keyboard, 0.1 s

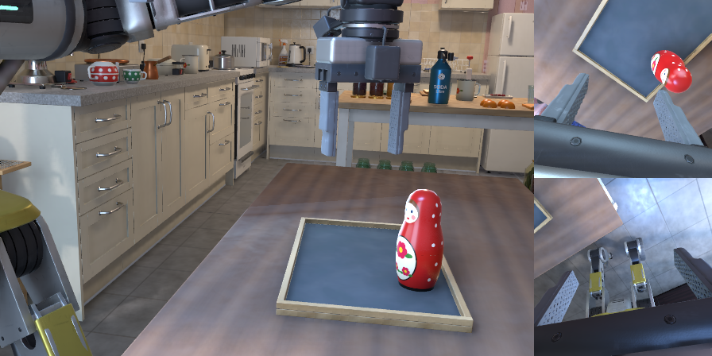R -134 -44 428, 0 100 0, -49 0 -87, 110. L 116 109 649, 0 100 0, 96 0 29, 75. Base. Camera 1104, 1 23 97, 100 -3 0

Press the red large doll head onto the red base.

esc
